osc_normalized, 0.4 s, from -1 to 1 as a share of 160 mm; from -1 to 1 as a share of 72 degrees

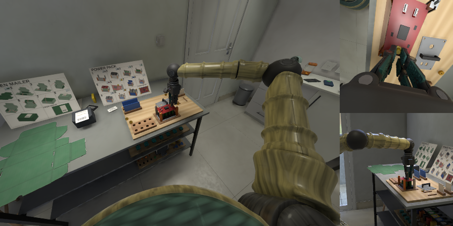R 759 -231 122, 0 0 -100, 98 21 0, 12. Camera 130 -24 617, 71 -21 -67, -28 -96 0

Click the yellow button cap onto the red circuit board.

[0.001, 0.003, -0.031, 0.000, 0.000, 0.000, 1.00]
